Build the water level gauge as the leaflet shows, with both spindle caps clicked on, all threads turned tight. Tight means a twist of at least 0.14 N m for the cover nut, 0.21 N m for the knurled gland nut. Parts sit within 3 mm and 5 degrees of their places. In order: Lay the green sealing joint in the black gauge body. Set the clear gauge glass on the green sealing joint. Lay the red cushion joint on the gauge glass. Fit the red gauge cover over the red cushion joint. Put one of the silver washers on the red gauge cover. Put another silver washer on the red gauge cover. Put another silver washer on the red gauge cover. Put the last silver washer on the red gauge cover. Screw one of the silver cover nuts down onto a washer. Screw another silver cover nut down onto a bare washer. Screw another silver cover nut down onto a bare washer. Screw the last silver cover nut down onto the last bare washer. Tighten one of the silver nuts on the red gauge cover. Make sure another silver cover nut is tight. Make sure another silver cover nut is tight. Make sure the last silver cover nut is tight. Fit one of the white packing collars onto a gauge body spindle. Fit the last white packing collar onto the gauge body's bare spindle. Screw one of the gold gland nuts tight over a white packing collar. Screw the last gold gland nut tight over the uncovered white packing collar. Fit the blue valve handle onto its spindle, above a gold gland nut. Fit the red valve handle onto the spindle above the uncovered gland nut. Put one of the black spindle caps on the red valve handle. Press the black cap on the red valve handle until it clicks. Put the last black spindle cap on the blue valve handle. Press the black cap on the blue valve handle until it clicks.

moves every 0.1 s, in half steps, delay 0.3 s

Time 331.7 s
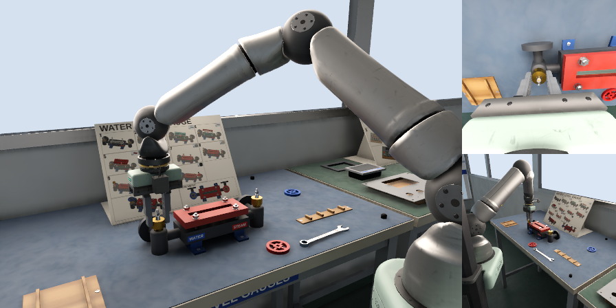C514 R459587429500600500585500552029e538485420

R500500500500534500500
R500500500500570500500
R500500500500592500500
R500500500500606500500
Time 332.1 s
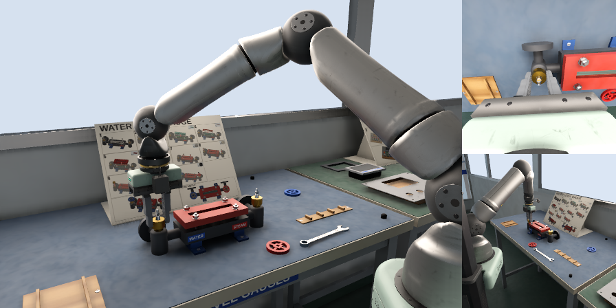C514 R459587429500600500587500549029e538485420

R500500500500612500500
R500500500500612500500
R500500500500612500500
R500500500500612498500e485492471
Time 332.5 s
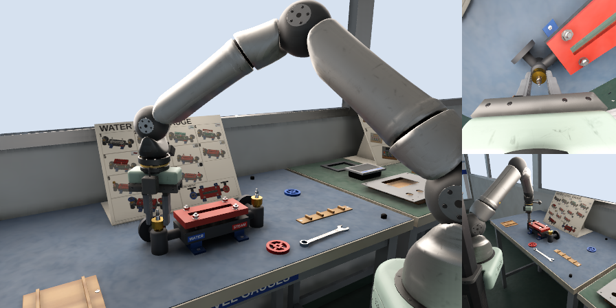C514 R459587429500600500598500478029e536482414

R498500500500612498500
R498500500500612500500
R498500500500612500500
R498500500500612500500
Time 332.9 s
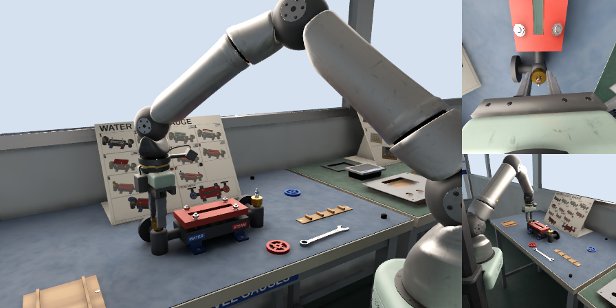C514 R459587429500600500547500412029e532479407

R498500500500614500500
R498500500500612500500
R498498500500612500500
R498498502500610500500e486500473
